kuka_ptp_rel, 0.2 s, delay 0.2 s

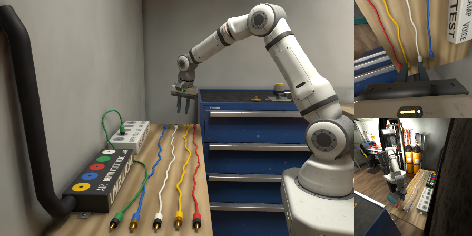R joints 31 29 89 -7 49 -117, 584 -334 101, 14 -19 -97, 99 2 14, 25. Torso joints 420. Camera 297 844 379, 25 -94 -25, -97 -26 0

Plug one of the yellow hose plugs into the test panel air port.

PTP_REL {A1 -0.62, A2 1.23, A3 2.01, A4 -9.55, A5 -3.08, A6 4.40}
